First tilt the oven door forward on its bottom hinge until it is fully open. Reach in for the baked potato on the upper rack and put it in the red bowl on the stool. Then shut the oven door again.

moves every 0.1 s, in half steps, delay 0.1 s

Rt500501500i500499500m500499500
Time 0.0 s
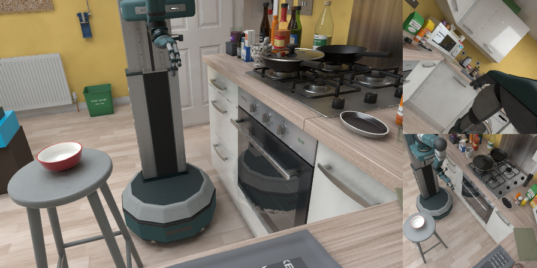C526 R475557500517588455523452415096t515488623i521606624m504606625e465441518

R504500499504502496500t500512501i500488501m500488500
R514500497510502490500t500511501i500487501
R526500495514504483500t500514501i500487501m500488500
R533500493520508478500t500513500i500488500m500488500
R535500493524510476500t500513500i500489500m500488500
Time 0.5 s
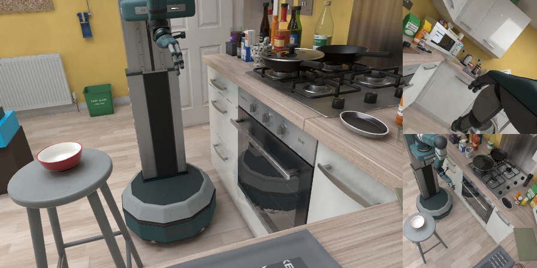C526 R479557499524589462516458411076t515502624i521591626m504593625e466439519

R538496493524510476500t500502500i500497500m500493500
R540494495526510478500t500512500i500495500m500496500
R541494496527512476500t500503500i500497500m500496500
R540494495526514478500t501515499i500490499m500495499
R540492495527514479500t500499500i500499500m500499500
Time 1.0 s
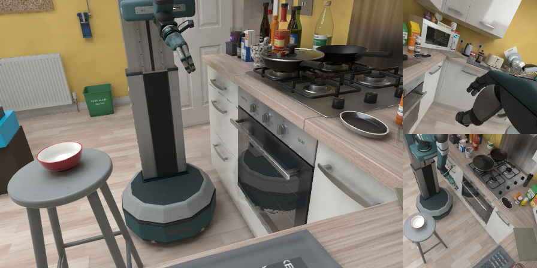C526 R490556499541589480499479402052t515515625i521581626m504582625e470430526

R540488498527514479500m500499500
R540488500527516482500
R538488499527516482500
R540486498526518483500
R540484500527518485500
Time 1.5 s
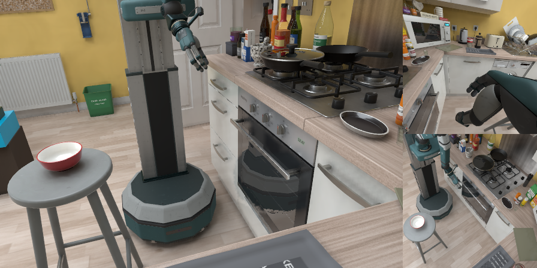C526 R501553499555583495482506402051t515514625i521580626m504580625e472422533

R541482502527520485500
R540480503527520488500
R538480505527520488500
R538478505526522489500
R537476506527522490500
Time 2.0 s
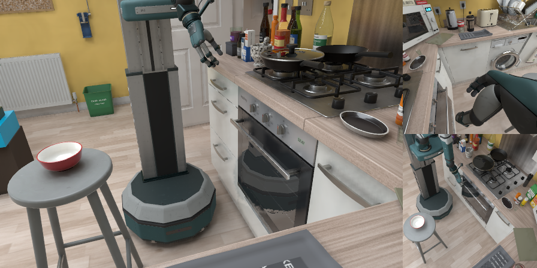C526 R512548500565576504467533412051t515514625i521580626m504580625e474416541

R537476509526524492500
R537474509526524492500
R537474509526524495500
R535472510527526496500
R534470514524526496500
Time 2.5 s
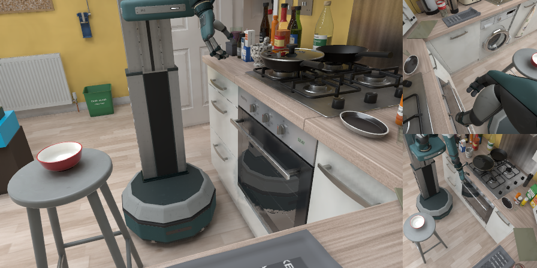C526 R522541502572569506452555432051t515514625i521580626m504580625e475410549

R532468516523526497500
R532468516524528499500
R531466517524528502500
R530466519523528503500
R528464520520528503500
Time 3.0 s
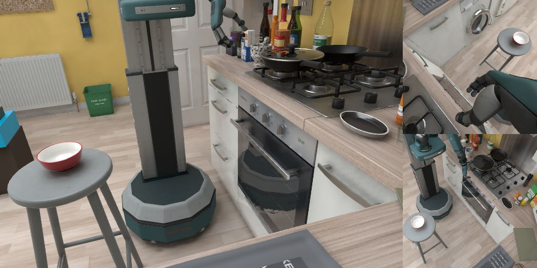C526 R531532506573568501438568461051t515514625i521580626m504580625e475406556

R522468520517526503500
R515476516513518504500
R510486510507510501500
R504494504503504500500
hold
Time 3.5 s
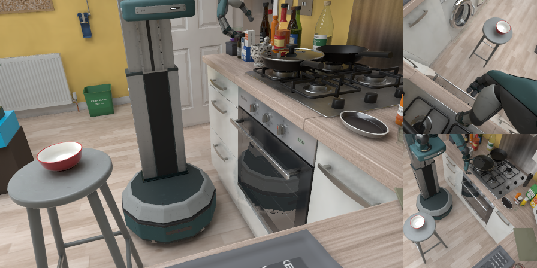C526 R535526510571570496431570481051t515514625i521580626m504580625e475403561

hold
hold
R500502500
R500508500e501508499
R500514500e500514500
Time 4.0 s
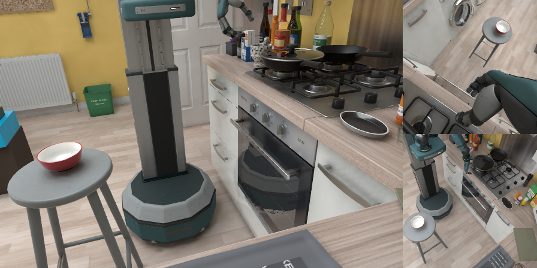C526 R535526510571570496431569481051t515514625i521580626m504580625e475403561

R500520500e499520501
R500524500e499526501
R500532500e500532500
R500538500e500538500
R500544500e501542499
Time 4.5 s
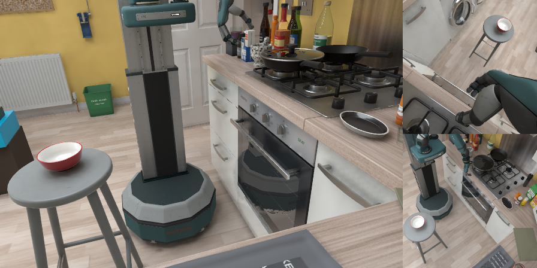C526 R535533510571570496431569481051t515514625i521580626m504580625e475410561

R500548500e503544497
R500548500e504544496
R499544499e503542497
R499540499e500540500
R500538500e499540501
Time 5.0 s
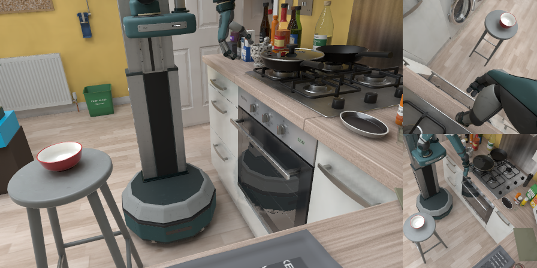C526 R535546509571570496431569481051t515514625i521580626m504580625e476421560

R500538500e499540501
R500540500e500542500
R500542500e500542500
R500540500e500542500
R500542500e500542500
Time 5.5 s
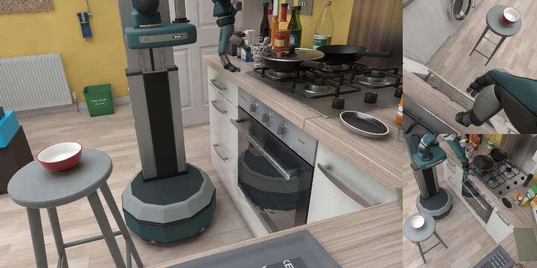C526 R535557510571570496431569481051t515514625i521580626m504580625e476433560

R500544500e501542499
R499542499e500542500
R499538499e499540501
R499538501e499540501
R500538500e499540501
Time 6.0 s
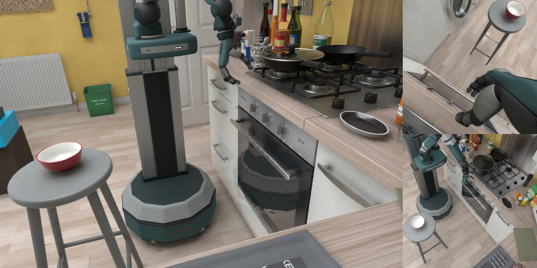C526 R535568509571570496431569481051t515514625i521580626m504580625e476444560

R500542500e500542500
R500542500e500542500
R500540500e500542500
R500542500e501542499
R500542500e501542499
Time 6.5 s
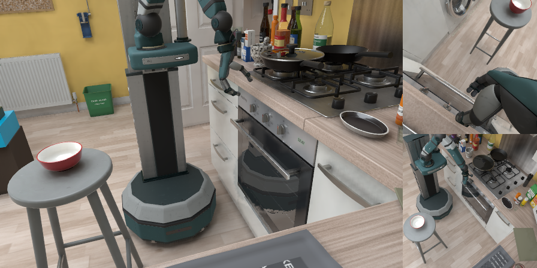C526 R535580510571570496431569481051t515514625i521580626m504580625e476455560

R500542500e500540500
R500540500e499540501
R497542500e500542500
R499540499e500540500
R500538500e500540500
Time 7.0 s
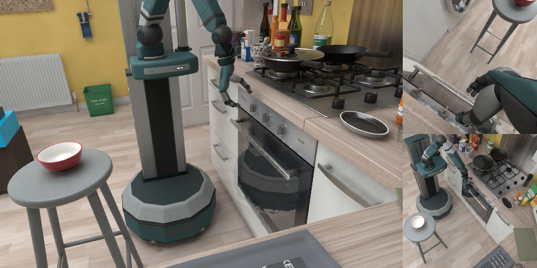C526 R535591510571570496431569481051t515514625i521580626m504580625e476466560

R500540500e500540500
R500542500e500542500
R500542500e500542500
R500540500e500540500
R500538500e500540500
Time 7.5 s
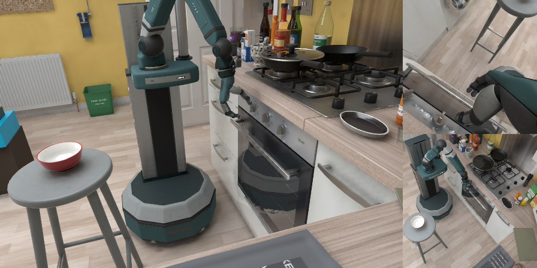C526 R535602510571570496431569481051t515514625i521580626m504580625e476478560

R500538500e499540501
R500542500e500542500
R499542501e500542500
R499540499e500542500
R499540499e500542500
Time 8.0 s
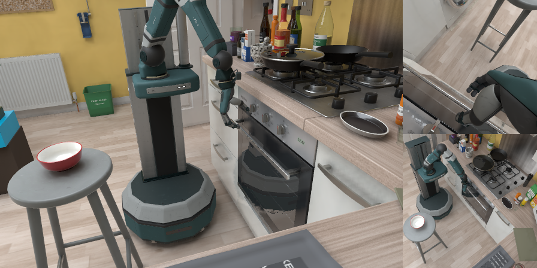C526 R535613510571570496431569481051t515514625i521580626m504580625e476489560

R500542500e500542500
R500540500e499542501
R500534500e496538504
R500526500e494534506
R500520500e497524503
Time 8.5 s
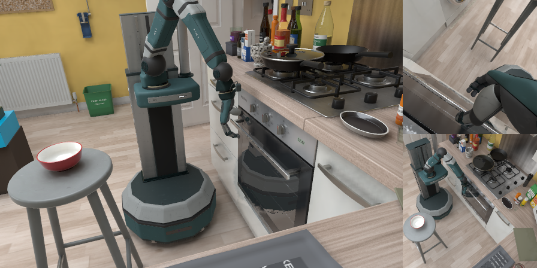C526 R535623509571570496431570481051t515514625i521580626m504580625e475500561

R499514501e500514500
R500508500e501506499
R500504500
hold
hold
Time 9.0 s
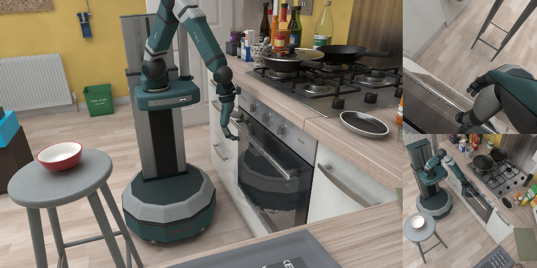C526 R535626510571570496431570481051t515514625i521580626m504580625e475503561

R510516504
R523532506
R534544509
R538550510501500499500
R534550509
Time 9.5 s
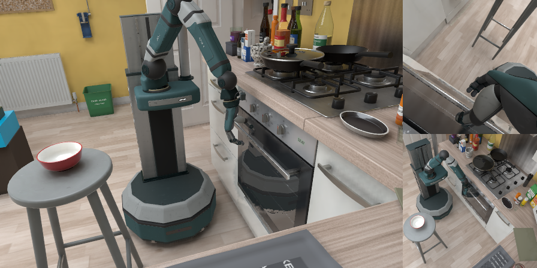C526 R540633511571570497431570481051t515514625i521580626m504580625e480507559

R527542507
R520530506500498500500
R510520504
R490512498
R470506493
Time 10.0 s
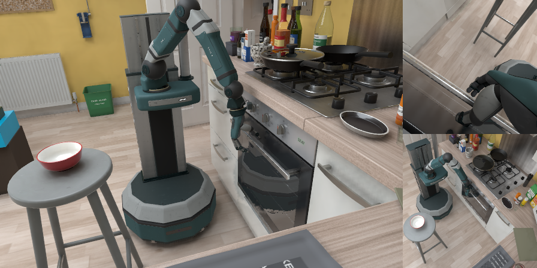C526 R546642513572570498431570481051t515514625i521580626m504580625e487514555

R453506487497502500500
R439510484496502499500
R421518479494500500500
R407522477493500499500t501508500
R400528475492500500500t502511500
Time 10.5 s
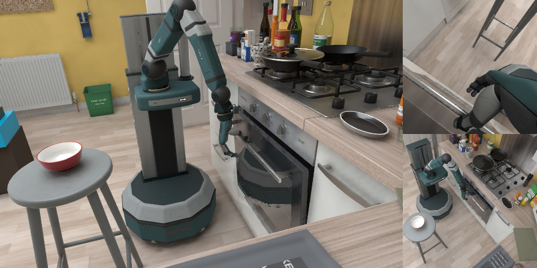C526 R531645508572569495432570478060t514505624i521580626m504580625e483512552

R400534475489498500500t502512500
R401538474489498500500t501512499
R404540474489498503500t501511499
R411530475490498504500t500510499
R422510478490498504500
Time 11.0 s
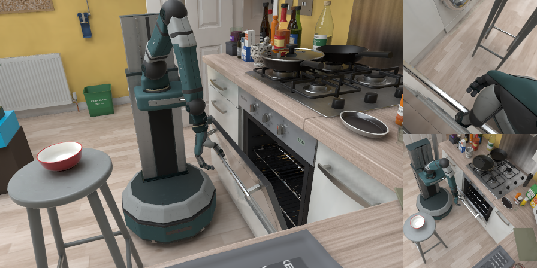C526 R506654501571569490431566470051t516514624i521580626m504580625e474515542

R442472484491494503500
R465442487493492504500t500505500
R480428491496490504500t500499501
R494428494499488504500t499495501
R520436500499488501500t499494501
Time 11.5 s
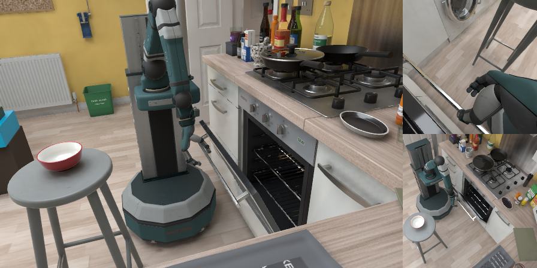C526 R495642497570571490432562461046t516519624i521580626m504580625e464508545

R542448506500488500500
R559460512501490499500
R566472513501492499500
R561502513500492497500
R545534512500496497500
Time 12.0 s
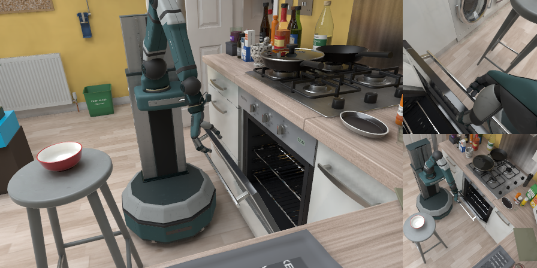C526 R507631499571571497436562455051t515514625i521580626m504580625e463502556

R506556503500500500500
R465560493500502503500
R436558487499504504500
R421556482497506506500t500504499
R413560479497506506500t499507499
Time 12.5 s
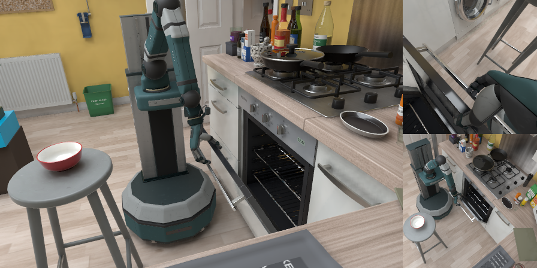C526 R502645498570572496435561455057t516508625i521580626m504580625e468509546

R408562478497506506500t499508499
R408568478497508506500t498509500
R410574479497508506500t498509500
R411580481497508506500t498510500
R414584481499510504500
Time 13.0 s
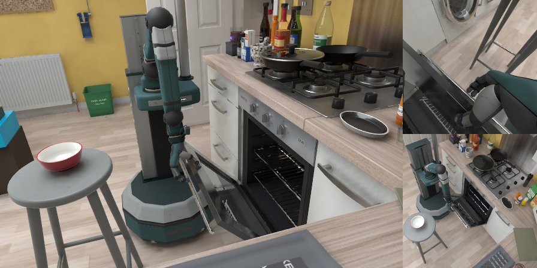C526 R480663493566575490429557458054t516511624i521580626m504580625e462520530

R418588482499512504500
R422592484499510504500t498507499
R428594487500512503500
R432598488500512503500
R436600490499512501500t499504500
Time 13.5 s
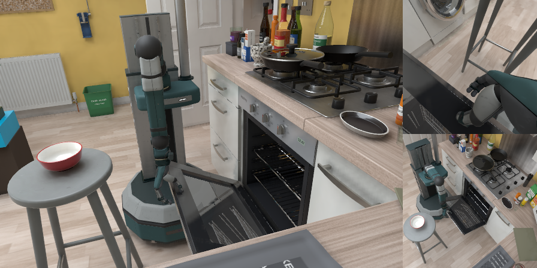C526 R462687488562577484424555466050t515515624i521580626m504580625e451542515

R442604492499512501500
R448604492499512501500
R455600494500510500500t499504500
R462592495500508500500t499503500
R472582497500508500500
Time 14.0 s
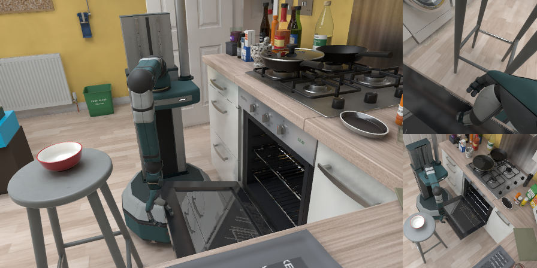C526 R450715486560577478420554473051t515515624i521580626m504580625e442569507

R479568498
R484552498
R487536498499500501500t500502500
R492524500
R494512500
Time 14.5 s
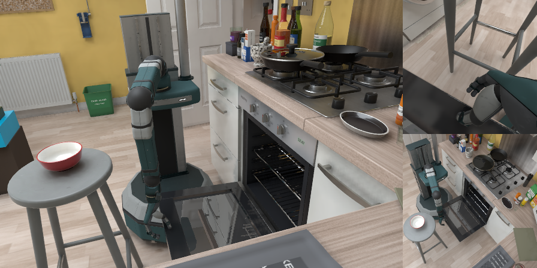C526 R446729485559577476420554475050t514515625i521580626m504580625e439586508

hold
Rt500501500
hold
hold
Rt500500499
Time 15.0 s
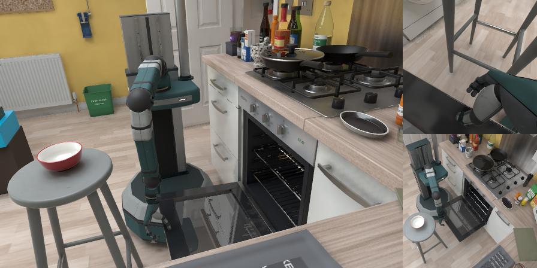C526 R446730485559577476419554475051t515515625i521580626m504580625e438587508

R497488500t500488500i500511500m500511500
R497464500t501477500i500522500m500523500
R504438501497498500500t501477500
R517416503494496500500i500512499
R540414509490490501500t500495499
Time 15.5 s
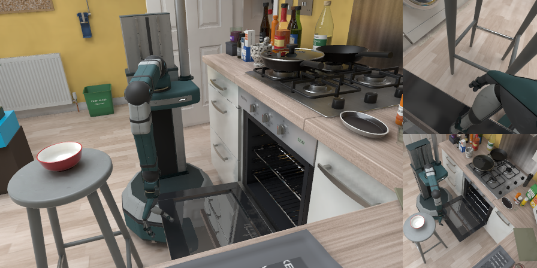C526 R446721485559577475420553474093t516493624i521601626m504601626e438580507

R566430516484480501500
R585446521479474501500
R593454523475472500500
R596456524475472497500
R597458525475472497500
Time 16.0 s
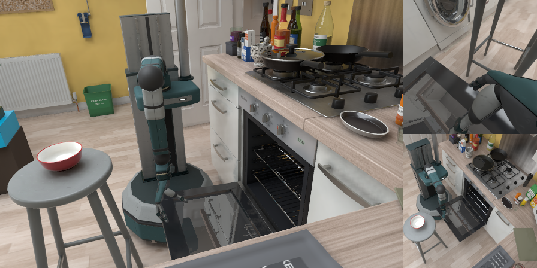C526 R465703490564573474427546449096t515490624i521602626m504603625e451567508

R597460525475472494500
R597460525475472494500
R599460524475470494500
R597460525475470491500
R597460525475472491500
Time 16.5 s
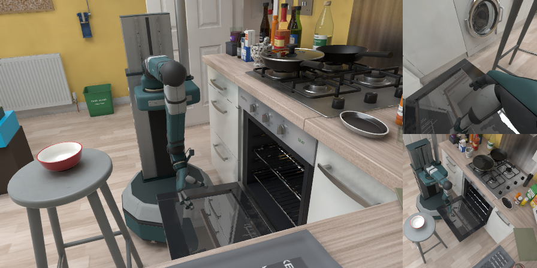C526 R489692496573564477446534423096t515490624i521602626m504603625e471565513

R596460526476472490500
R597460525475474488500
R597460525476474487500
R599462526476474487500
R597464525478476486500
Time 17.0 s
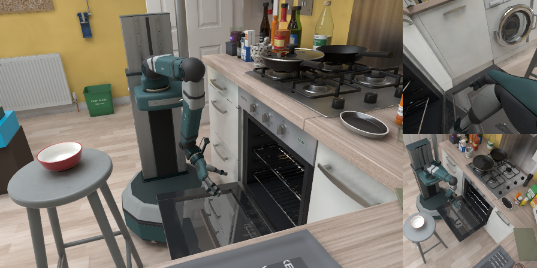C526 R515680503584552483470518406096t515490624i521602626m504603625e488565522

R597466525479476484500
R600468525480478486500
R600472525483478486500
R602476524485480487500
R602480524489480489500
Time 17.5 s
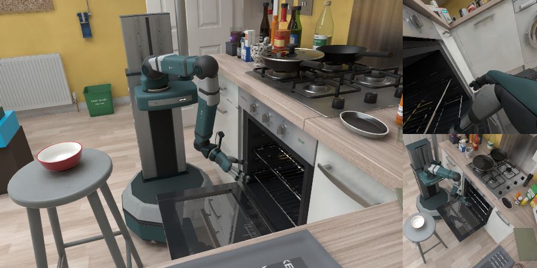C526 R542671510592539493492503400096t515490624i521602626m504603625e502565533

R603484525490482490500
R604488524492482491500
R603492522493484493500
R603494522496484493500
R603496522497486494500
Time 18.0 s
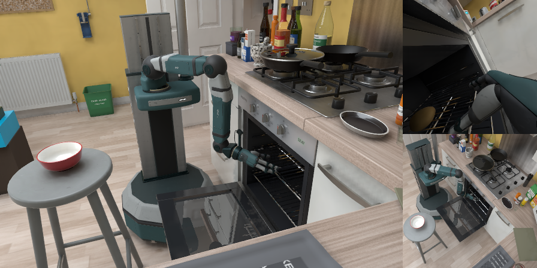C526 R570668516595531506508494401096t515490624i521602626m504603625e511568544

R590498518496488496500
R566500513497492497500
R538502507500496500500
R516500504500498500500
hold
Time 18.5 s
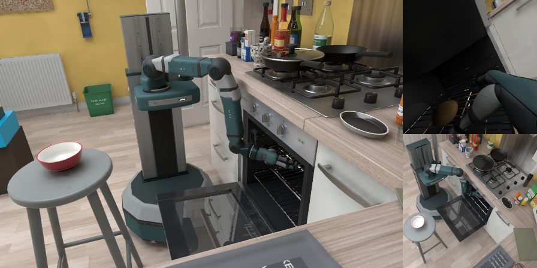C526 R589667521595528514517492402096t515490624i521602626m504603625e516572551

R499500499
hold
hold
hold
hold
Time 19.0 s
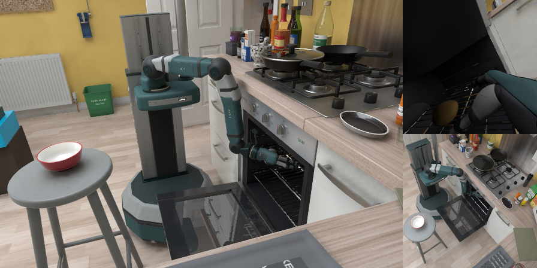C526 R588667521595528514517492402096t515490624i521602626m504603625e516572551

R500498500
Re497498500
Re499500501
Re499498501
Re497500500
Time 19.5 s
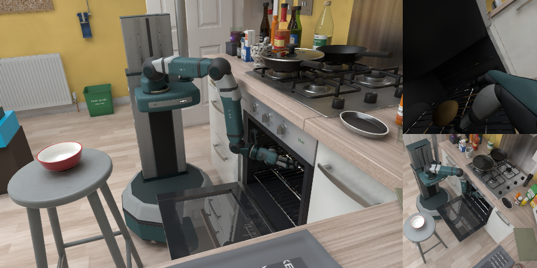C526 R588667521595528514517492402096t515490624i521602626m504603625e516572551

Re497498503
Re497500503
R500498500e497498503
R500498500e496500501
Re494500503
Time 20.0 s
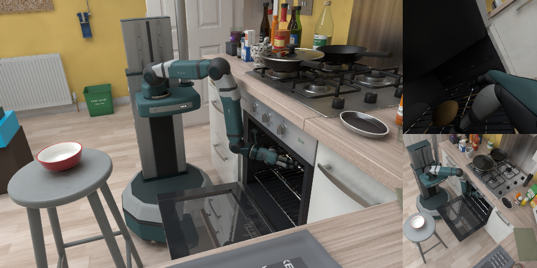C526 R588667521595528514517492402096t515490624i521602626m504603625e515572551

Re493502504
Re493500504
Re493500504
Re491502506
Re490502507
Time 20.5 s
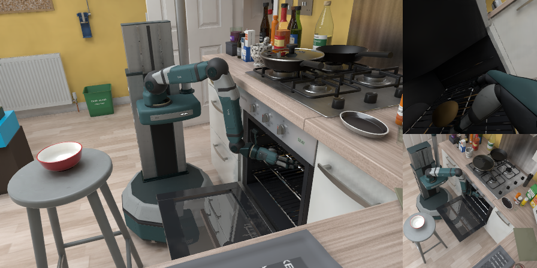C526 R588667521595528514517492402096t515490624i521602626m504603625e514572552

Re490502507
Re490502507
Re489504506
Re487504507
Re486504508
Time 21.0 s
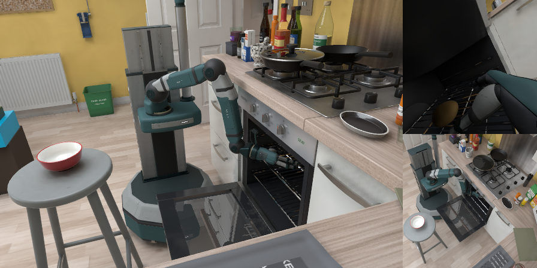C526 R588667521595528514517492402096t515490624i521602626m504603625e511573554

Re486504508
Re486504508
Re486506508
Re484506510
Re483508511
